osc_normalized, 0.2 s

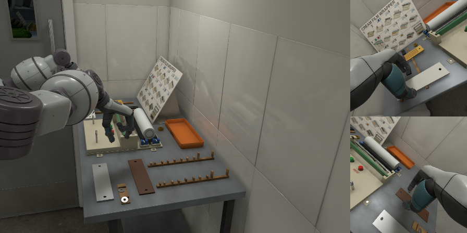R 650 -71 937, 1 1 -100, 97 26 1, 23, tips 21 28 153, 22 88 155, 9 54 93. L 555 525 880, 0 0 -100, -100 0 0, 70, tips 21 -13 153, 33 -103 154, 9 -103 154. Base. Camera 523 -1140 1476, 28 88 -39, 96 -28 5

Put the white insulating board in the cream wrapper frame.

[0.003, -0.190, 0.016, -0.003, 0.008, -0.212, 0.61, 0.000, 0.000, 0.000, 0.000, 0.000, 0.000, 0.000, 0.000, 0.000, 0.000, 0.000, 0.000, 0.000, 0.000, 0.000, -0.18, 0.000, 0.000, 0.000, 0.000, 0.000, 0.000, 0.000, 0.000, 0.000, 0.000, 0.000, 0.000]
